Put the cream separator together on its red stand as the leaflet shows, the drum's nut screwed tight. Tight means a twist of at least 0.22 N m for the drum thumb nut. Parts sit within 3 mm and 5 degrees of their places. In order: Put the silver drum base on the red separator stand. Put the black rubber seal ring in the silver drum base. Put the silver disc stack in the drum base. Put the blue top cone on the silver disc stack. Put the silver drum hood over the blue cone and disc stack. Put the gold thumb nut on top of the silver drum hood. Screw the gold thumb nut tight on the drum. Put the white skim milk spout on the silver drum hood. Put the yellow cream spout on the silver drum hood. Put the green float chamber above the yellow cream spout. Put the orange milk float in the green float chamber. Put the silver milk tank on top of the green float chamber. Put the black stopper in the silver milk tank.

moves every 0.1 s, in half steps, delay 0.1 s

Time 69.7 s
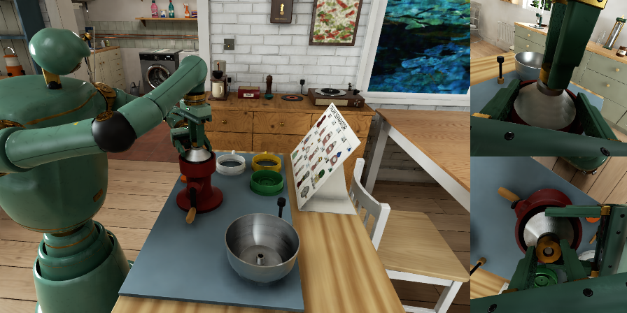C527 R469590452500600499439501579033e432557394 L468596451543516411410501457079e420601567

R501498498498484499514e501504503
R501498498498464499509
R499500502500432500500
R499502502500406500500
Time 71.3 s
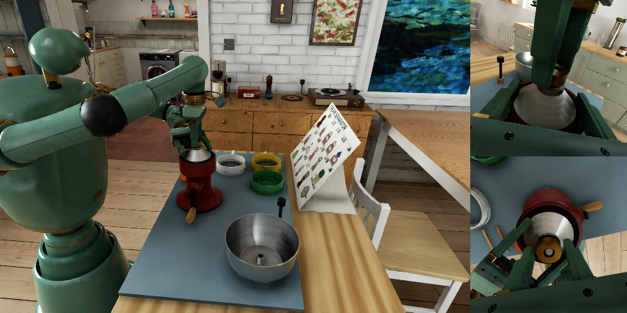C527 R469590452500600500509500400042e429547393 L468596451543516411410501457079e420601567

R500500500500394500500
R500500500500394500500
R502500501502394501500
R500498500502394501500
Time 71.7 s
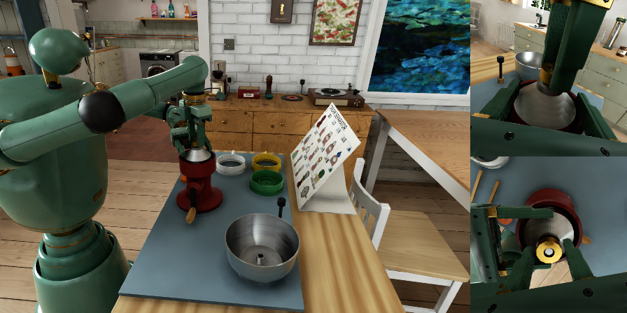C527 R469590452500600499578500437042e428544393 L468596451543516411410501457079e420601567

R501498498500392500500
R501500498500394500500
R500500500502394501500
R500500500502392501500
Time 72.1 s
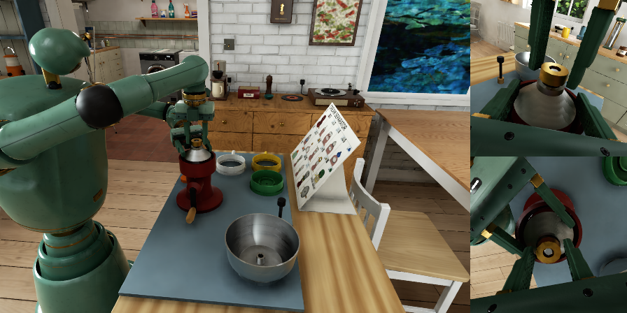C527 R469590452500600499599501513042e427541394 L468596451543516411410501457079e420601567

R500500500500394500500
R500500500500394500500
R502500501500394500500
R500500500500394500500
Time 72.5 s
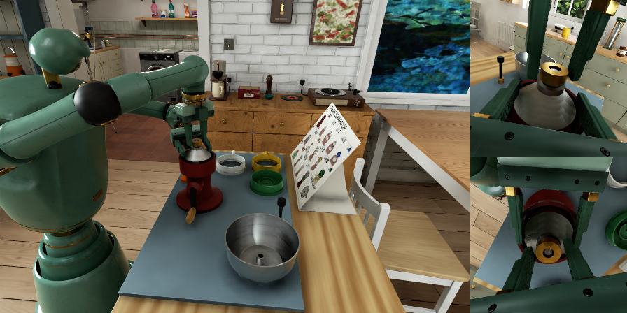C527 R469590452500600498559501580042e426540394 L468596451543516411410501457079e420601567

R500500500502394501500
R501500498502400501500
R500500500500438500500
hold
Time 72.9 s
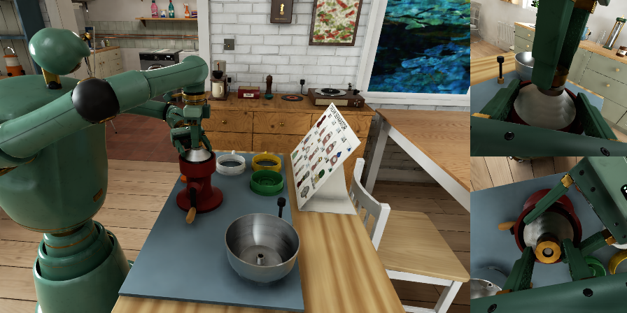C527 R469590452500600499490501599042e426539394 L468596451543516411410501457079e420601567

hold
R503500499500500500500
hold
R500500500
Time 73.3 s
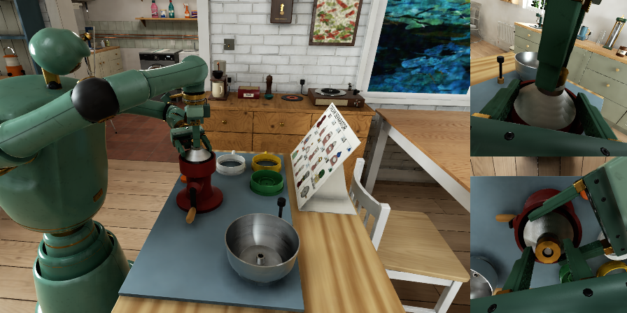C527 R469590452500600499486501599042e426539394 L468596451543516411410501457079e420601567

R500500500500504500481
R500498500500516500500
R500500500500534500500e504508498
R500500500500564500500
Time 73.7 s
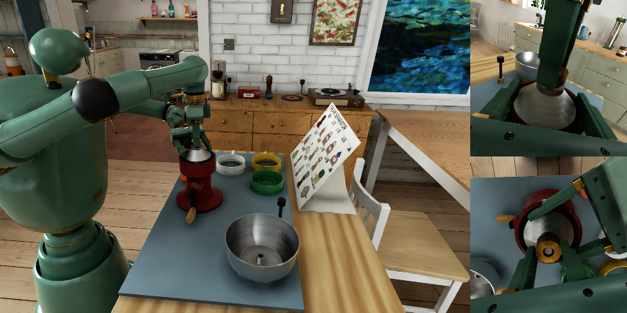C527 R469590452500600499494501600033e426539394 L468596451543516411410501457079e420601567

R500500500500592500500
R500500500500604500500
R500500500500608500500
R500500500500608500500
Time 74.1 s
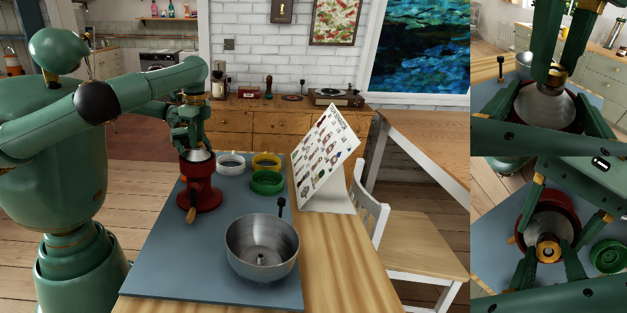C527 R469590452500600499558501581033e427540394 L468596451543516411410501457079e420601567

R500498500500608500500
R500498500500606500500
R502498501498606499500e504514498
R502498501498606499500
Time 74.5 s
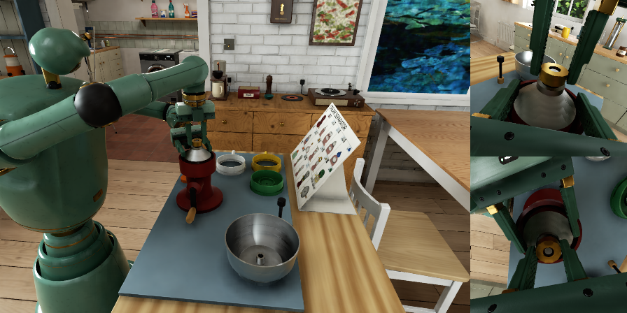C527 R469590451500600499599500514033e428542393 L468596451542516411410501457079e420601567

R502498501501608498500
R502498501501608498500
R502498501501606498500
R502498501498606499500
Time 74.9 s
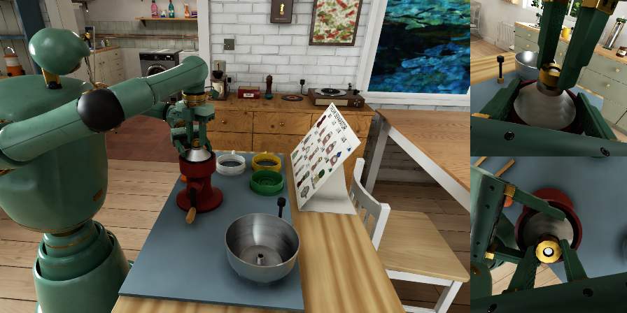C527 R469590451500600499579499438033e428544393 L468596451543516411410501457079e420601567

R502498501500606500500
R502498501501608498500
R503498499499608497500
R503498499498606499500
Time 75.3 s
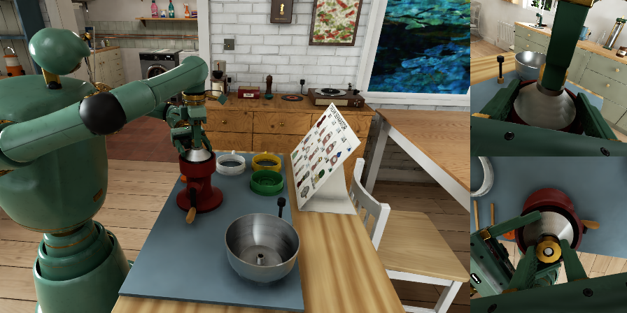C527 R469591452500600499511499401033e429546393 L468596451543516411410501457079e420601567

R503498499498608499500
R503498499499608497500e506516501
R503498499499606497500
R503498499498606499500
